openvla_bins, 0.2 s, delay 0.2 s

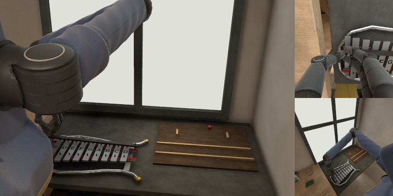R -430 140 1467, -2 91 42, 99 9 -15, 0, tips 0 -8 175, 15 10 178, -15 8 177. Base. Camera 827, 2 -91 -41

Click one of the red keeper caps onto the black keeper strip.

127 130 129 128 128 128 0 128 128 128 128 128 128 128 128 128 128 128 128
